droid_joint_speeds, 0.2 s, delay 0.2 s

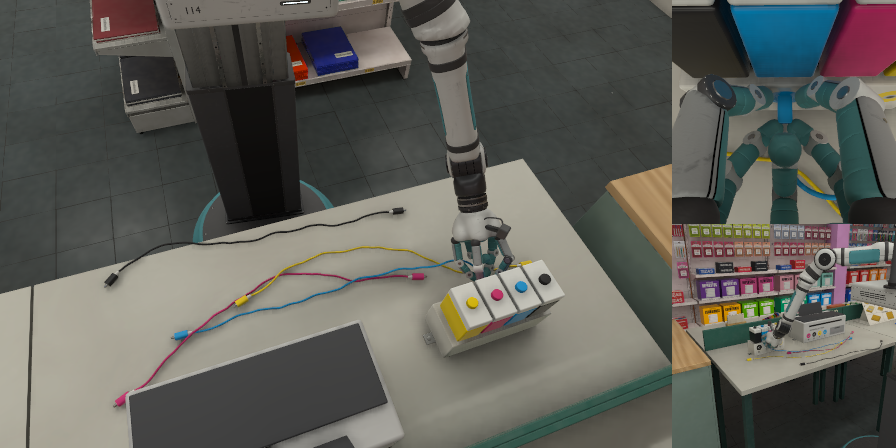R joints -51 85 70 69 -33 111, 601 462 64, 74 9 -67, -47 -65 -60, 25, tips 0 -28 146, 27 -9 146, 4 12 145, 13 -17 93, -11 2 145. Torso joints 940. Camera 920 45 897, -51 13 -85, 19 98 4

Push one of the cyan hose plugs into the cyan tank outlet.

[0.01, 0.02, -0.05, 0.01, 0.01, -0.05, 0.93, 0.000, 0.005, -0.001, 0.002, -0.008, 0.008, 0.000, 0.000, 0.000, 0.000, 0.000, 0.000, 0.000, 0.000, 0.000, 0.000]
